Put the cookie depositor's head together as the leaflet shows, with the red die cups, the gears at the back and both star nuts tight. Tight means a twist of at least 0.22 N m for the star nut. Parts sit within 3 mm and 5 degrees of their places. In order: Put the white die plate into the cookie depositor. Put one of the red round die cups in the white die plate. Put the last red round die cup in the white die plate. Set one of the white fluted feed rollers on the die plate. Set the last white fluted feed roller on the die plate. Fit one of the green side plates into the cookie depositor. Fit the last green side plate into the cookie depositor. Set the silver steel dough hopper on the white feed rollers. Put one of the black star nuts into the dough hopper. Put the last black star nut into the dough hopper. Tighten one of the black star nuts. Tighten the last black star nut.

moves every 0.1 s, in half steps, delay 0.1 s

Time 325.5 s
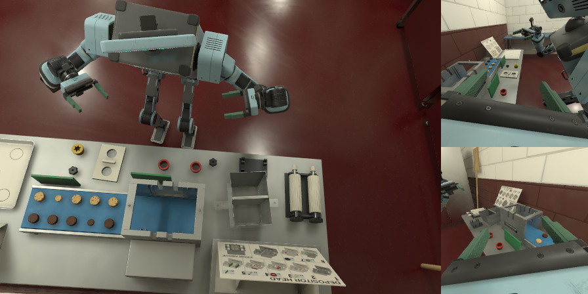C565 R398782420571509430434473430110e324841485 L523783427403519488494528596110e581840472

hold
R500496500 L500496500
R500486500e496482505 L500486500e499488497
R499472502e494466510 L499472502e497476497
R499460502e494454510 L501462503e497464497
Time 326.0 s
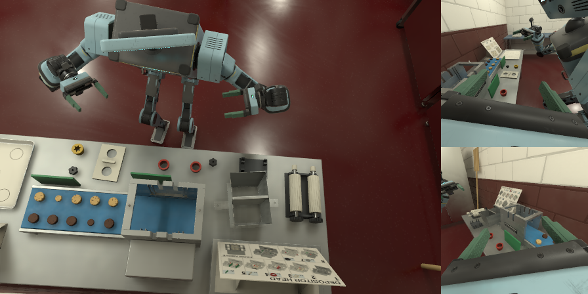C565 R397779420571509430434473430110e323837486 L523779427403519488494528596110e581837472

R502452501e494446504 L500452500e502456496
R502442501498500499500e492440499 L500442500498500499500e505446493
R500450500e495450502 L500452500e502454496
R499458502e498456506 L500460500e498462499
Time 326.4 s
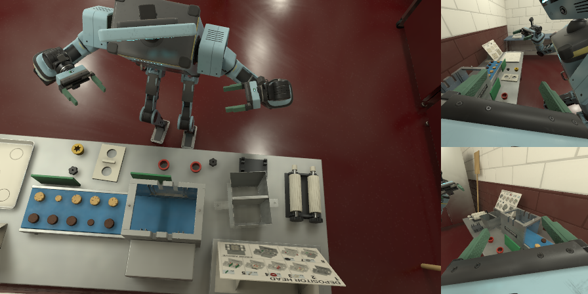C565 R398768420571508430434473430110e322827486 L523769427403519488494529596110e581829471

R499460502e500456506 L500460500e497464501
R500458500499500502500e500456504 L499458502e497460501
R500460500e501454507 L499458502e497460501
R500456500e500452506 L500456500499500502500e497458501
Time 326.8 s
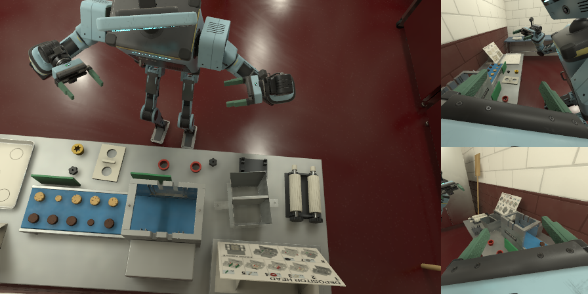C565 R398759420571509430434472430110e322817487 L523760427403519488494529596110e581820470

R500456500e501454509 L500458500e497460503
R500456500e500452511 L500458500e497456503
R500458500e501454513 L500458500e497456501
R500462500e503456514 L500460500e497456503
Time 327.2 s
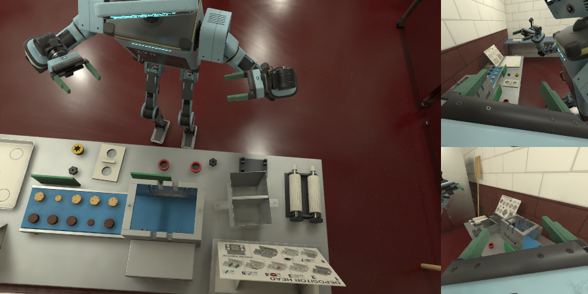C565 R398749420571509430434472430110e322807489 L523750427402518488494529595110e580811471

R500468500e503460519 L501468498e495460507
R499478497503500499500e504464526 L501478498503500499500e491468511
R498494495e502480520 L499492497e492482508
R500504496 L500500496
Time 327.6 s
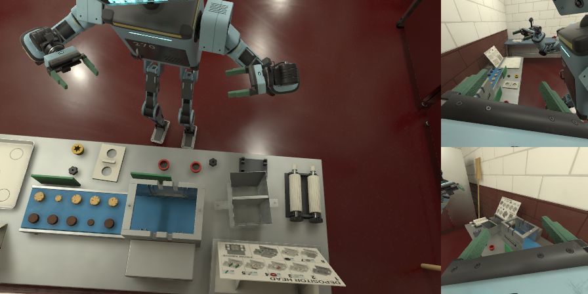C565 R397743420571509430434473430110e323797494 L523744427403519488494528596110e578802473

hold
L500496500
hold
R499498502500500500460 L499498502
